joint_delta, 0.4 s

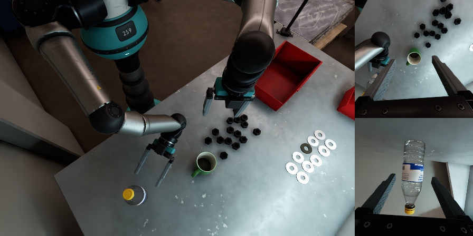R joints 69 9 -126 74 -137 112 -25, 427 -216 104, 33 -89 -33, 94 34 0, 80. L joints 98 24 -87 81 -84 97 -163, 459 59 331, 0 0 -100, 66 75 0, 80. Torso joints 291. Camera 553 -192 786, -32 28 -90, 64 77 2

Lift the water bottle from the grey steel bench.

R503523488494490470492500 L500500500500500500501500
